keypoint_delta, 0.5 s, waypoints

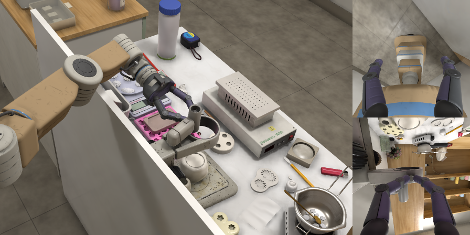R 86 800 817, 69 23 -69, 72 -7 69, 6, tips 0 -11 144, 0 12 147. L -492 749 786, 0 100 0, 98 0 -17, 126, tips 0 75 146, 0 -74 147. Camera 1010, 5 70 71, 100 -7 0

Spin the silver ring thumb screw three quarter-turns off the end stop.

R501500500505499505496502497t500518491i500472484 L500500500500500500500500500
